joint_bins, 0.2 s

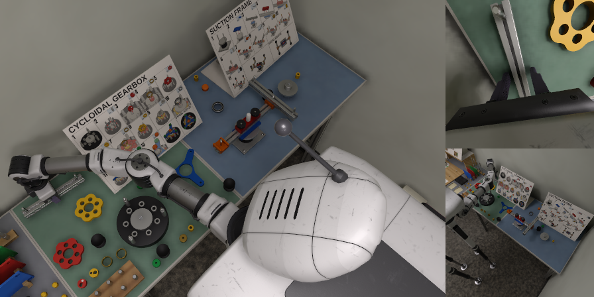R joints -3 86 -93 45 -91 84 -35, 862 298 25, 1 0 -100, -99 11 -1, 42. Torso joints 682. Base. Camera 158 202 1227, 31 -33 -89, -71 -71 1

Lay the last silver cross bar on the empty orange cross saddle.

128 128 128 127 128 128 128 4 128 128 128 128
